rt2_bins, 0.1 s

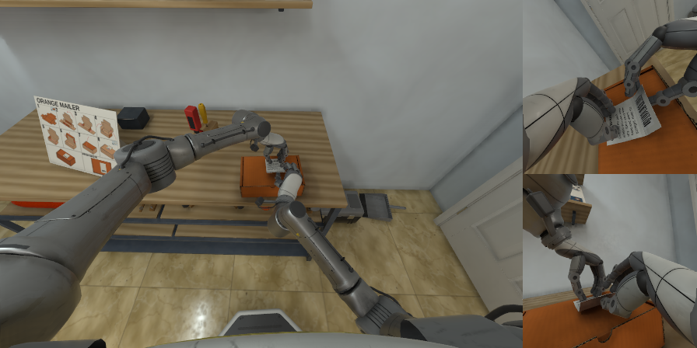R 643 -109 909, 87 16 -47, 45 -65 62, 18, tips 16 33 133, 25 66 135, 6 67 135, -11 62 131. L 716 -94 892, 1 -2 -100, -24 97 -2, 25, tips 15 -30 133, 24 -71 135, 7 -71 134, -12 -74 131. Base. Head -3 50. Camera 130 -5 1506, 64 -3 -77, -5 -100 0

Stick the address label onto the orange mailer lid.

0 128 128 128 128 128 128 228 128 134 127 127 126 127 128 126 128 128 126 128 128 128 128 128 128 128 187 128 128 128 128 128 128 128 128 128 128 128 128 128 128 128 128 128
